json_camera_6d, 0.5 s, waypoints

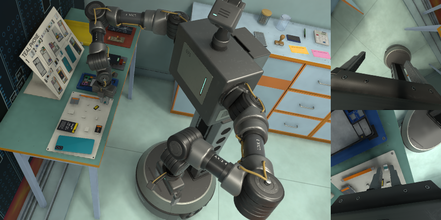R -317 -45 1516, -15 62 77, 94 32 -8, 21. L 1 278 1037, -15 62 77, -46 -74 50, 110. Base. Camera 2011, 15 -62 -77
{"right": {"position": [-0.317, -0.045, 1.516], "rotation": [0.298, -0.718, 0.629, 0.943, 0.324, -0.077], "gripper": 0.021}, "left": {"position": [0.001, 0.278, 1.037], "rotation": [-0.877, 0.279, -0.392, -0.457, -0.735, 0.500], "gripper": 0.110}, "base": [0.000, 0.000, 0.000]}

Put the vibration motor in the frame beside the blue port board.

{"right": {"position": [-0.318, -0.043, 1.518], "rotation": [0.297, -0.718, 0.630, 0.943, 0.324, -0.075], "gripper": 0.008}, "left": {"position": [0.001, 0.278, 1.037], "rotation": [-0.877, 0.278, -0.392, -0.457, -0.735, 0.500], "gripper": 0.110}, "base": [0.000, 0.000, 0.000]}
